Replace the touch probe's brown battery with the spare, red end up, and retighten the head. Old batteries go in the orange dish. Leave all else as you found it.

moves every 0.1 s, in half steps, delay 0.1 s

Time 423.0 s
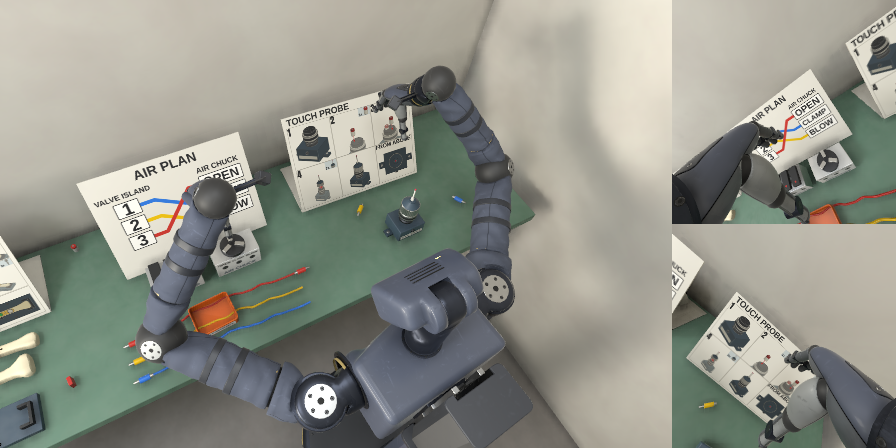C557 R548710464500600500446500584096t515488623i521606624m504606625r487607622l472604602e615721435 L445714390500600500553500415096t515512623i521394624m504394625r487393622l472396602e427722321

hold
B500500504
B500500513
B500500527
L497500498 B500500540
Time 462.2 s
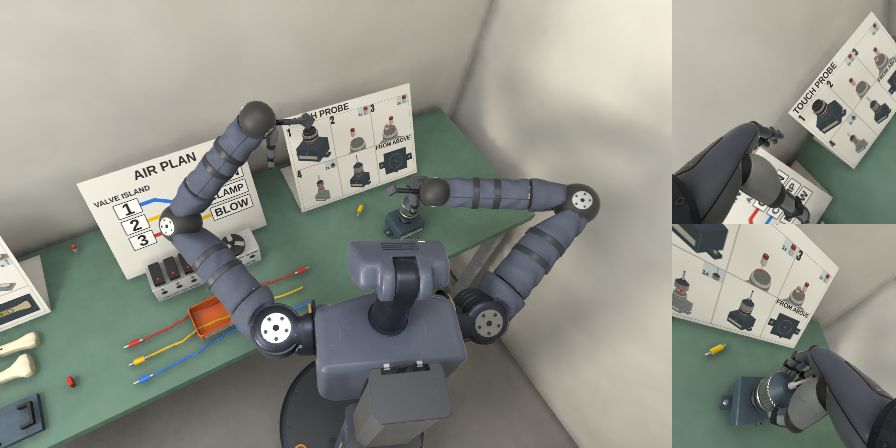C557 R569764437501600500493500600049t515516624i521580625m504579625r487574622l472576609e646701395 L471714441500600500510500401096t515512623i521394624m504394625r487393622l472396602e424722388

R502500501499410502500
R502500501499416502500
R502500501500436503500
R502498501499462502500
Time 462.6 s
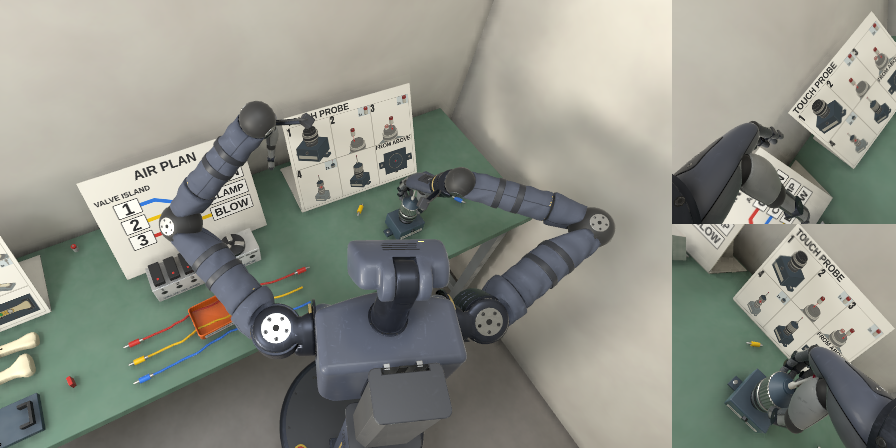C557 R569764437501600500433500574049t514516624i521580625m504579625r487574622l472576609e659712387 L471714441500600500510500401096t515512623i521394624m504394625r487393622l472396602e424722388

R500498500499482502500
R500496500499494502500
R500494500
R500494500e498492499
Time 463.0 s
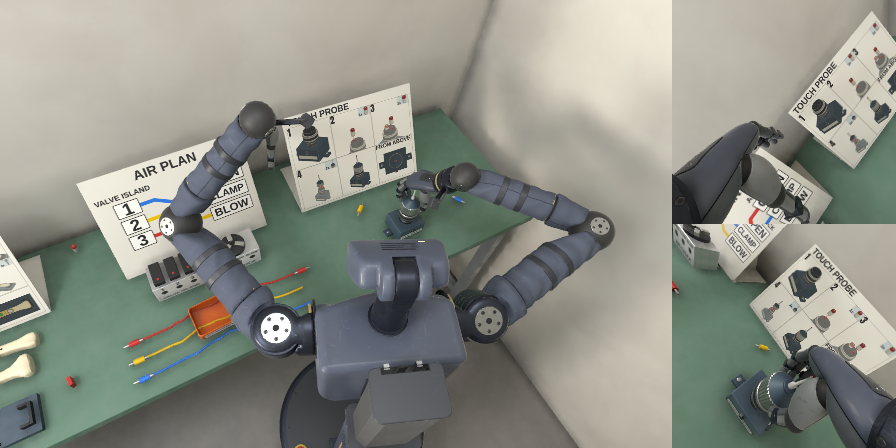C557 R569763437500600500424500565049t514516624i521580625m504579625r487574622l472576609e660715386 L471714441500600500510500401096t515512623i521394624m504394625r487393622l472396602e424722388

R500494500e497488498
R500494500e498494499
hold
R500496500
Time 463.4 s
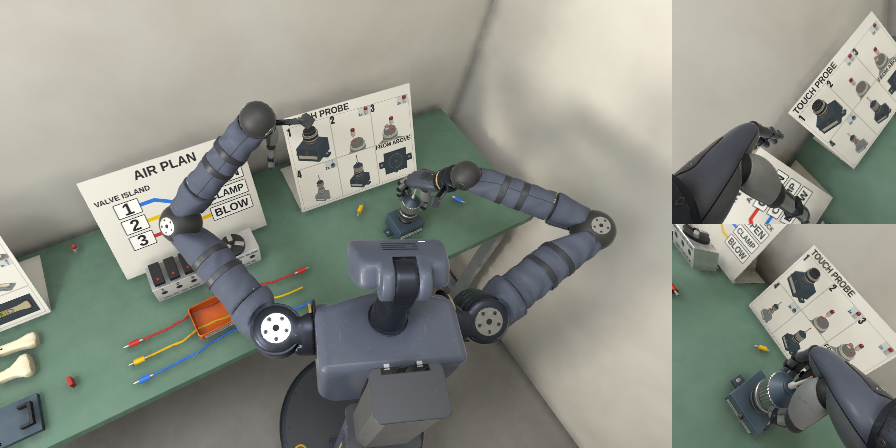C557 R569762438500600500424500565049t514516624i521580625m504579625r487574622l472576609e660713386 L471714441500600500510500401096t515512623i521394624m504394625r487393622l472396602e424722388

Rt503522495
hold
hold
hold
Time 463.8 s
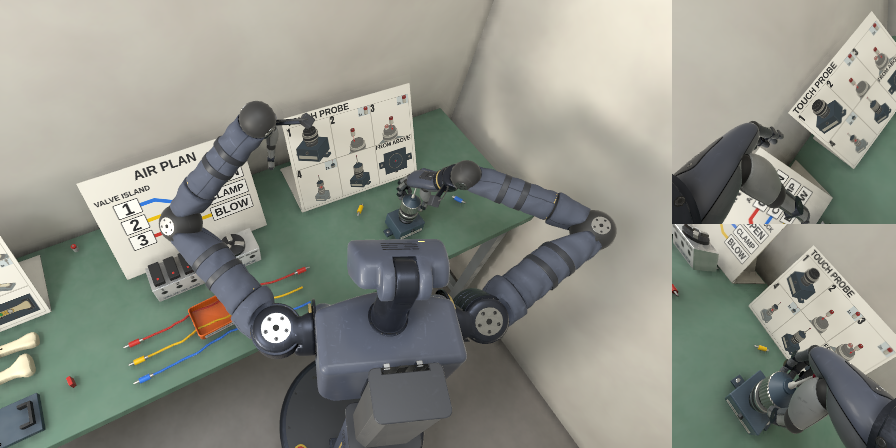C557 R569762438500600500424500565048t515516624i521580625m504579625r487574622l472576609e660713386 L471714441500600500510500401096t515512623i521394624m504394625r487393622l472396602e424722388

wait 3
Li501500500r500508501l500501501
Li502500500m501500500r500538496l502520507
Lm502500500r502562471l505552498
Li502500500r502552451l507562471
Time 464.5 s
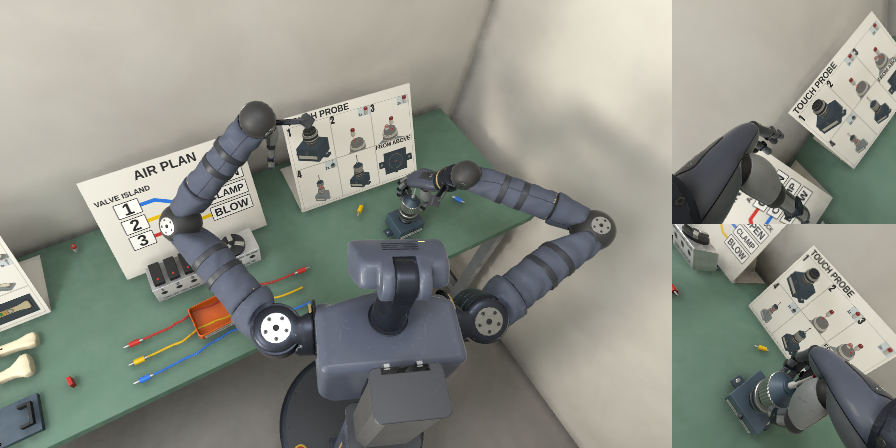C557 R569762438500600500424500565048t515516624i521580625m504579625r487574622l472576609e660713386 L471714441500600500510500401096t515512623i523395624m505394625r487421621l473410608e424722388

Lr503524452l505539452
Ll502512465
Ll500499484
hold
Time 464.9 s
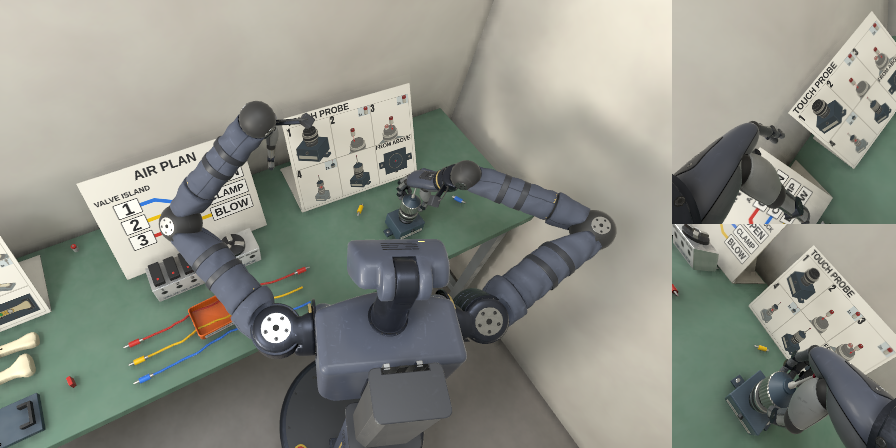C557 R569762438500600500424500565048t515516624i521580625m504579625r487574622l472576609e660713386 L471714441500600500510500401096t515512623i524395624m506394625r490460567l479462564e424722388

R500494497t501522496 Lt500492501i500511501m500508500r500500499l500499497
R501484496 Lt500488501i500515501m500512500
R500472497 Lt500487501i500513500m500512500
R500462500 Lt500488500i500511500m500512500
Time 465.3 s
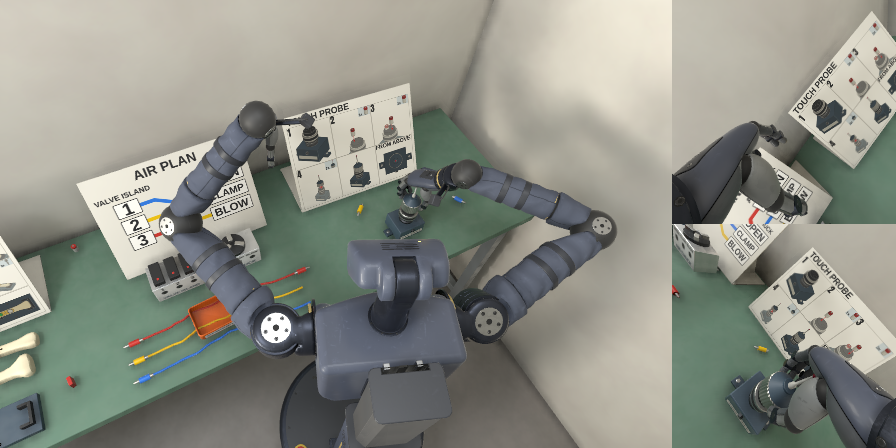C557 R569759437500600500424500565049t515516624i521580625m504579625r487574622l472576609e660713386 L471714441500600500510500401082t515502624i524408626m506403625r490460566l478461560e424722388

R508458506500504500500 Lt500487500i500512500m500512500
R522460514500512500500 Lt500488500i500512500m500512500
R539470524500520500500 L511502498500498500500t500488500i500512500m500512500
R554486535500528500500 L530508497500496500500t500490500i500512500m501512500e504486501
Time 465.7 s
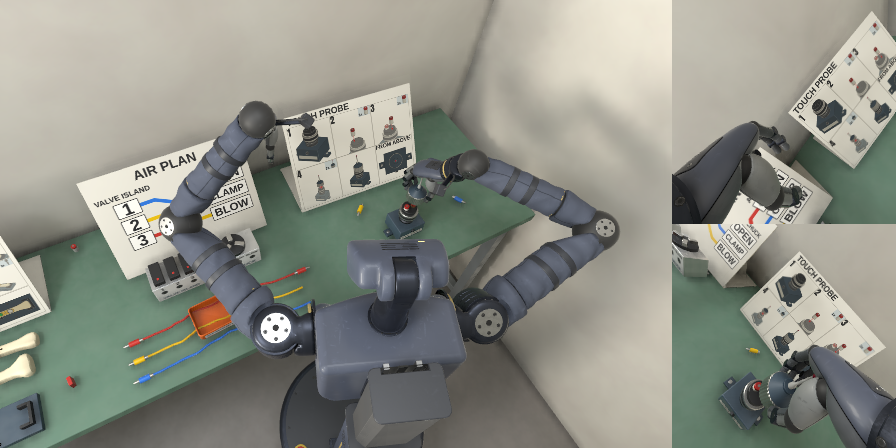C557 R573751440500600500429500570049t515516624i521580625m504579625r487574622l472576609e660711384 L471714441500600500511500401052t515487624i524422625m506418625r490460566l478461560e424722388

R563498542500534500500 L554516498500494500500t500491500i500507500m501512500e508470499
R565500543500534500500 L576522495500492500500t500491500i500506500m500505500e519458504
R565498543501534498500 L592526494500490500500t500497500m500505500e530452510
R565498543501534498500 L599528494500488500500t500496500m500504500e542440511
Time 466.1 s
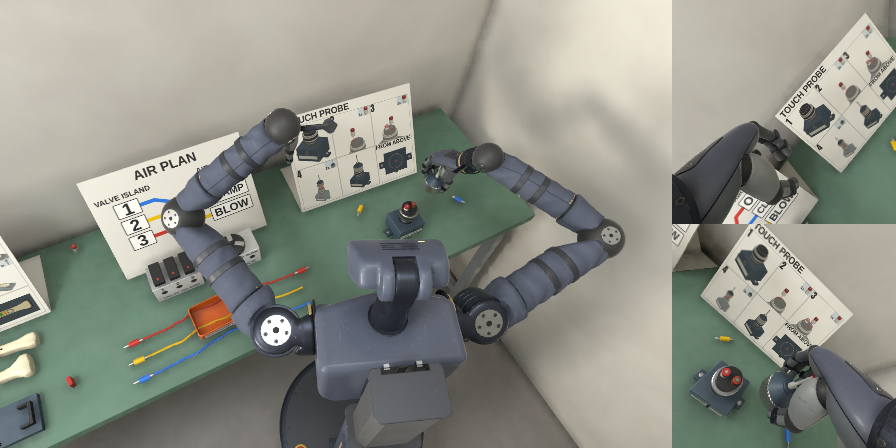C557 R586750449499600500448500586049t515516624i521580625m504579625r487574622l472576609e663713381 L485718441500600500516500401029t515476625i524433626m506430625r490460566l478461560e427716389

R565500543500534500500 L600528493500488500500t500498499i500502499m500502499e550438513
R563498542500536500500 L600528493501488498500t501491498i499505499m500504499r500500498l501500498e559436511
R563498542501536498500 L602530494501488498500t500498500i500501500m500501500r499500500l501500499e568432509
R563500542501534498500 L599528494500488500500t500495499i499502499m500503499r500500499l500500499e579442514
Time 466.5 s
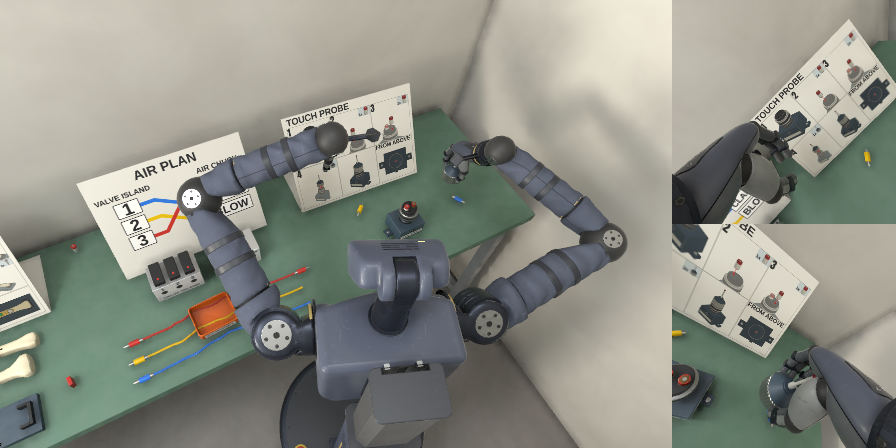C557 R601750459499600500474500596049t515516624i521580625m504579625r487574622l472576609e664714379 L507725440500600500525500403019t516470623i523437625m506435625r490460565l479461559e438702391

R562498544500534500500 L599528494500488500500t499502501i500497501m500499501r500500501l500500501e586466525
R562500544498534499500 L600530493501488498500e592474524
R560500543501532498500 L599530494500488497500t500503501e596470515
R558498539501532498500 L599528494498488499500e601482515
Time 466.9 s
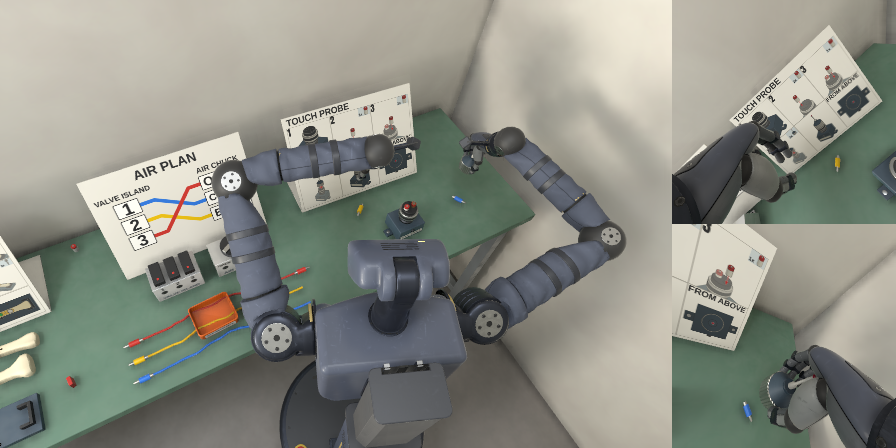C557 R615750469499600499499501600049t515516624i521580625m504579625r487574622l472576609e664714380 L530732438500600500534500406022t515471624i523434626m507435626r490460566l479461560e457693396

R549498531501528498500 L600528493500488500500e604498518
R535498524501518498500 L600532493500488500500e606506515
R519498514500510500500 L598534496501488498500e606512509
R506498505 L595538493501488498500e605520503
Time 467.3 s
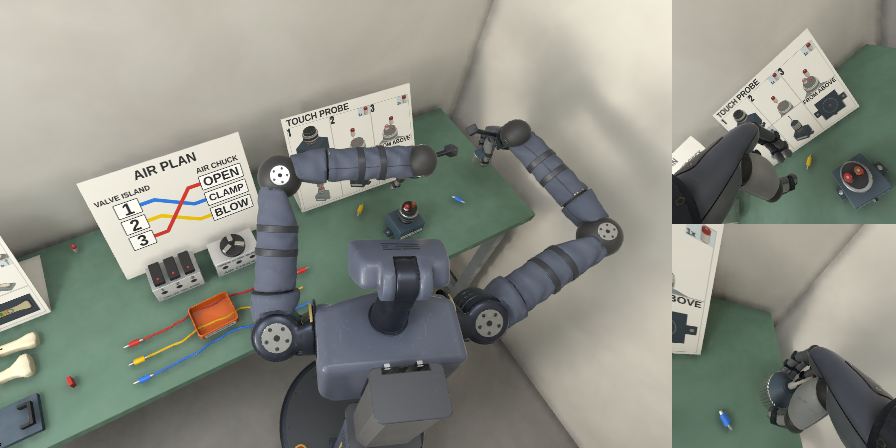C557 R625750475500600500517500599049t515516624i521580625m504579625r487574622l472576609e662713382 L552738437500600499543500410023t515472624i523434626m507434626r490460566l479461560e481691399

R500498500501502498500 L575550493501492498500e582526504
L542570497e544542518
L516570499e516542522
L503552500500500500500
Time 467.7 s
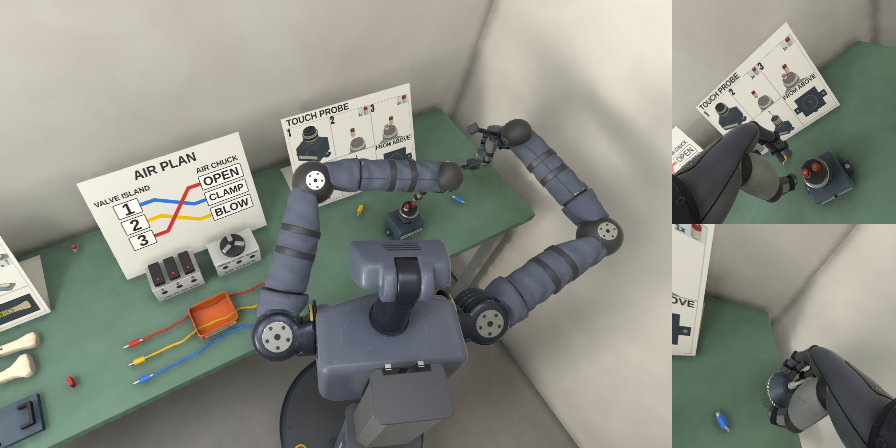C557 R626750475500600500519500598049t515516624i521580625m504579625r487574622l472576609e662713382 L567752436500600500548500412023t515472624i523434626m507434626r490460566l479461560e498697401

L498528499
L500510497
hold
hold
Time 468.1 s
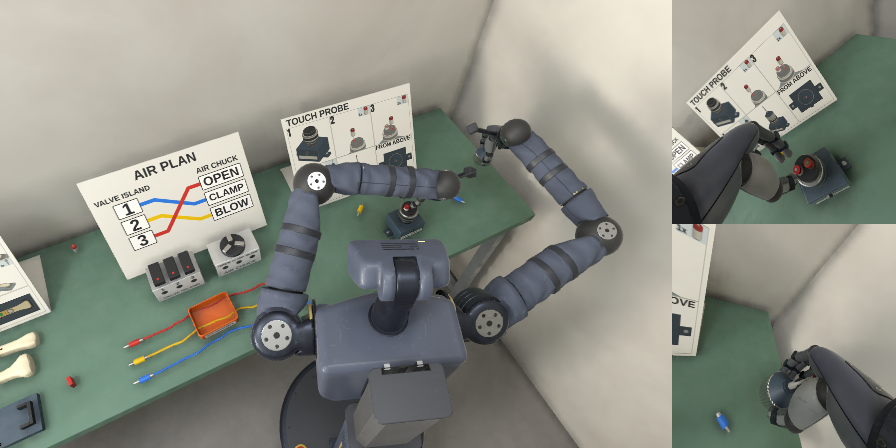C557 R625750475500600500519500598049t515516624i521580625m504579625r487574622l472576609e662713382 L567757436500600500548500412023t515472624i523434626m507434626r490460566l479461560e499701403

hold
hold
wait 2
L509506504
L520514510
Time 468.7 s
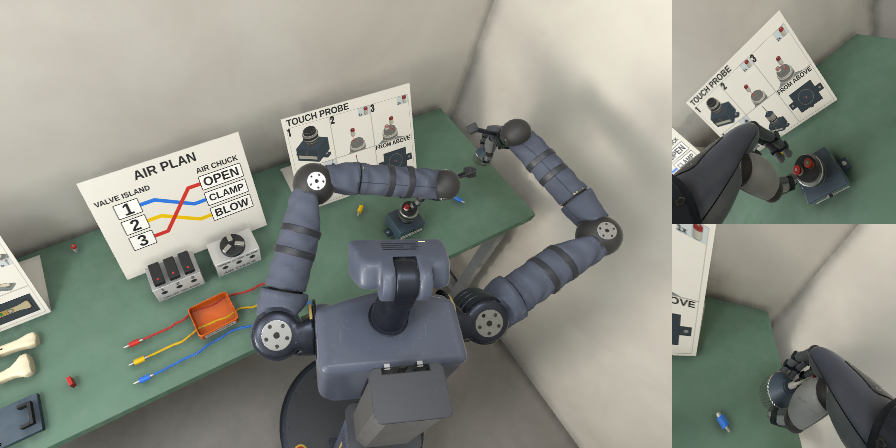C557 R625750475500600500519500598049t515516624i521580625m504579625r487574622l472576609e662713382 L566757436500600500548500412023t515472624i523434626m507434626r490460566l479461560e499701403

L524518511
L520518510
L514518505
L504516501e504520508
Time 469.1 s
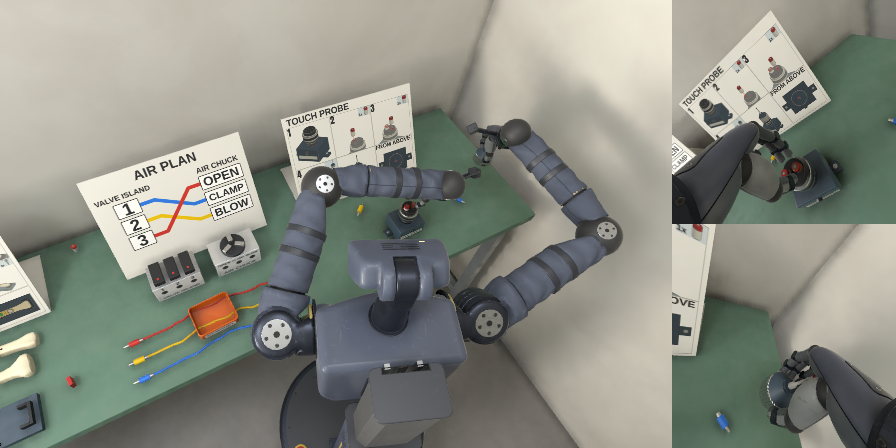C557 R625750475500600500519500598049t515516624i521580625m504579625r487574622l472576609e662713382 L571761439500600500548500412023t515472624i523434626m507434626r490460566l479461560e504704403

L500516500e499526512
L499514502e498520509
L500508500e499510504
hold
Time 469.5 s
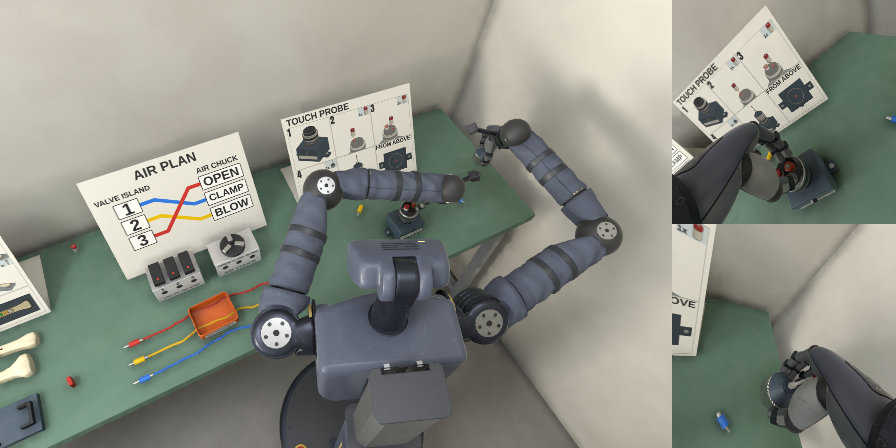C557 R625750476500600500519500598049t515516624i521580625m504579625r487574622l472576609e662713382 L572764439500600500548500412023t515472624i523434626m507434626r490460566l479461560e504709405

hold
Lt500495500i500506500m500505500
L498500499m500506500
Lt500495500i500507500m500506500
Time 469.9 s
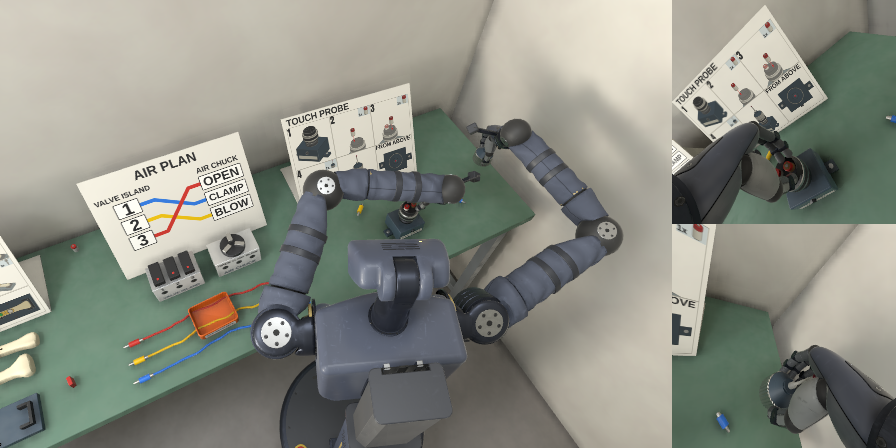C557 R625750475500600500519500598049t515516624i521580625m504579625r487574622l472576609e662713382 L572764439500600500548500412021t515471624i523435626m507435626r490460566l479461560e504709405

Lt500495500i500507499m500506499
Lt500496500i500507499m500506499
Lt500501500m500506500
Lt500496498i499502499m500502499
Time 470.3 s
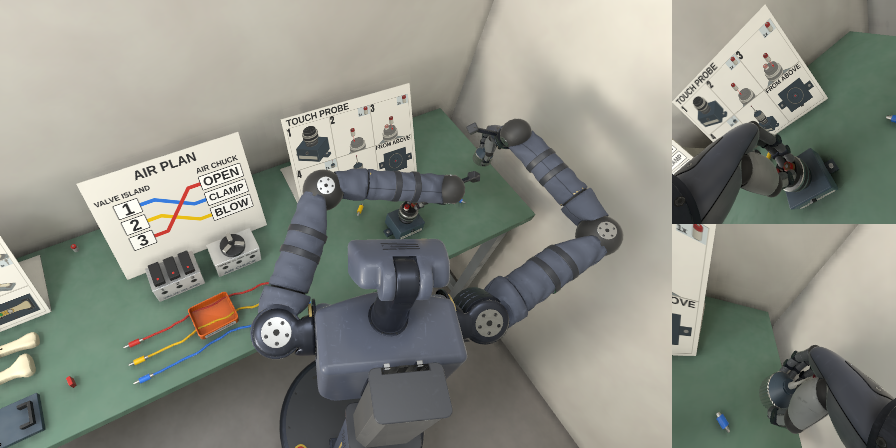C557 R625750475500600500519500598049t515516624i521580625m504579625r487574622l472576609e662713382 L572765439500600500548500412008t515466625i524443626m507443626r490460566l479461560e504709405

Lt501490497i499503499m499502498r500500498l500500498
Rm500492498 Lt501485495i499504498m499503497r500500497
Lt501488496m499505497r500500497l501500497
Li499506498m500506497r500500497
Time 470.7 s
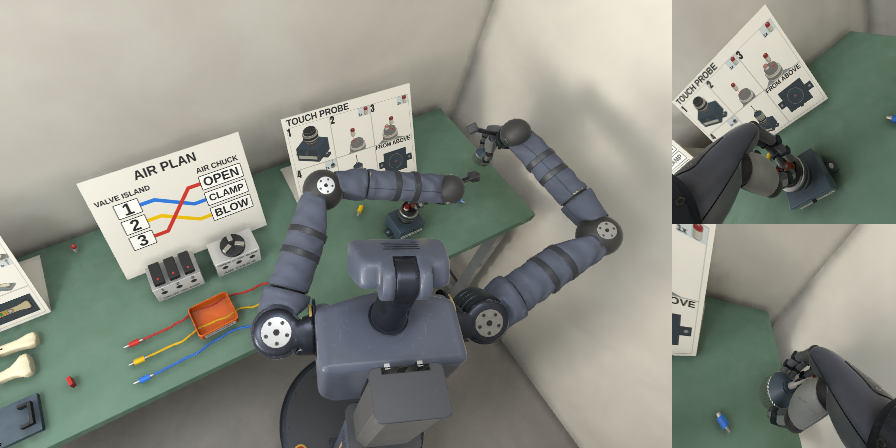C557 R625750475500600500519500598049t515516624i521580625m504579625r487574622l472576609e662713382 L572765439500600500548500412006t515465624i524444626m506443625r490460564l478461558e504709405

Lt501491497r500500497l501499498
Lr500500497l501500498
L500498500r500500497l500500498
L500486500
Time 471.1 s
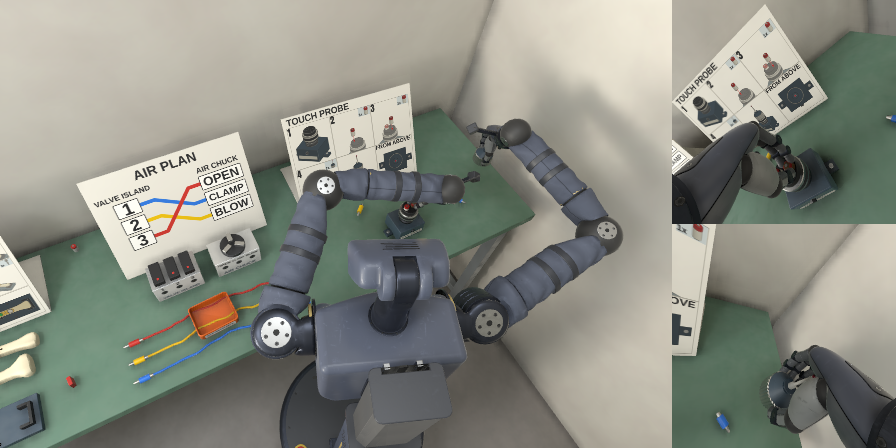C557 R625750475500600500519500598049t515516624i521580625m503579625r487574622l472576609e662713382 L572765439500600500548500412006t516464624i524444625m506443625r490460561l479460555e504709405

L498472499r500499497l500500498
L498462499
L494458498l500499498
L468458493500504500500
